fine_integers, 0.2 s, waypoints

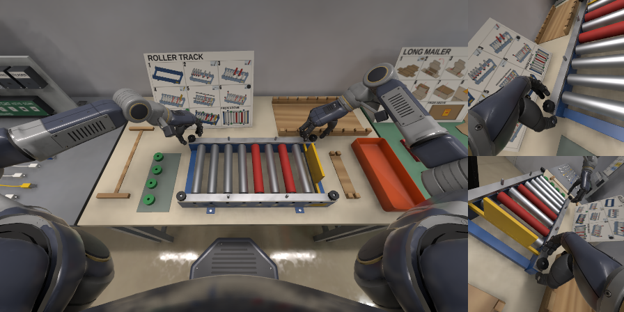R 508 -300 93, -1 -2 -100, -6 100 -2, 48, tips 14 15 124, 24 78 126, 6 78 125, -10 40 66, -21 39 60. L 508 161 88, 1 0 -100, -71 71 -1, 48, tips 15 -15 124, 24 -78 126, 6 -78 125, -10 -40 66, -22 -39 60. Base. Head 0 56. Camera 105 0 562, 56 0 -83, 0 -100 0
50755,-29999,9280,1006,-31271,353,4823,1450,1517,12388,2373,7844,12552,573,7837,12516,-998,4017,6613,-2106,3931,5967,50822,16109,8776,-11988,28912,-153,4802,1547,-1504,12440,2358,-7788,12583,636,-7824,12516,-1020,-4049,6578,-2162,-3874,5962,0,0,0,7,9784

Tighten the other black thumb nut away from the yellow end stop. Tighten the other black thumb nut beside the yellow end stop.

50796,-29972,9234,1027,-31263,383,4528,1550,1817,12488,2373,7544,12552,674,7637,12516,-1002,4019,6585,-2158,3926,5987,50826,16083,8722,-11990,28912,-144,4559,1547,-1704,12440,2358,-7488,12583,636,-7624,12516,-1023,-4052,6593,-2096,-3884,5899,5,-5,0,21,9781
